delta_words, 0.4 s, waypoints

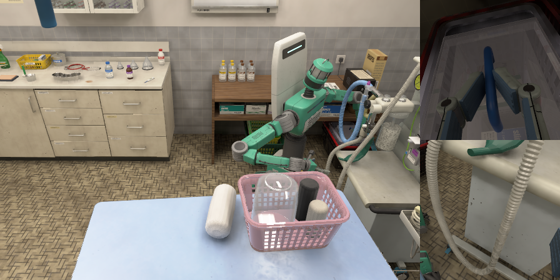R 681 1183 1544, 87 34 37, 39 0 -92, 116. L 1308 1498 2497, 1 38 92, 100 -1 0, 10. Base. Camera 1908, 0 54 84, 100 0 0

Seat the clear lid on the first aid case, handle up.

R right 0 tipaway 0 L left 1 down 12 away 46 tipnear 1 ccw 1 tipright 1 close 4 B500500500
